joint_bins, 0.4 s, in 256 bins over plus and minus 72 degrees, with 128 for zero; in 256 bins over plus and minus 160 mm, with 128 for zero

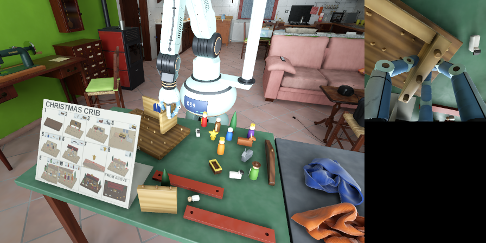R joints -1 23 137 -14 20 -74, 299 -18 117, -9 -8 -99, 3 100 -9, 10, tips 0 -20 147, 5 7 144, -7 7 144. Torso joints 311. Base. Camera 899 433 559, -71 -45 -54, -54 84 0

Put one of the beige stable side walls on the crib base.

128 130 128 126 126 130 0 128 128 128 128 128 128 128 128 128 128 128 128 128
